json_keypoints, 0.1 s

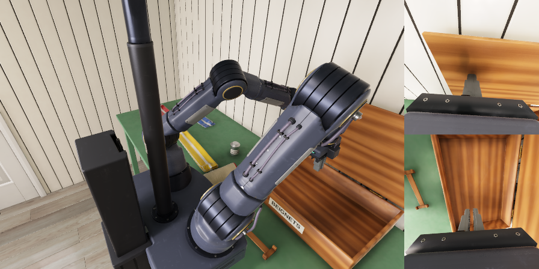R 493 -186 269, 18 0 -98, 98 0 18, 7. L 707 1 361, 91 0 -42, 0 -100 0, 0. Base. Camera -172 -469 794, 44 71 -55, 85 -53 -1
{"right": {"points": [471.8, -186.7, 387.1, 479.6, -186.4, 266.5, 506.5, -186.5, 271.4]}, "left": {"points": [598.5, 1.1, 411.9, 707.2, -9.0, 361.1, 707.3, 11.0, 361.1]}, "base": [0.0, 0.0, 0.000]}

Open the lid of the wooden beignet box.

{"right": {"points": [465.8, -180.2, 349.5, 468.9, -179.7, 229.1, 489.1, -179.8, 231.3]}, "left": {"points": [598.7, 1.1, 411.8, 707.4, -8.9, 361.0, 707.4, 11.1, 361.0]}}
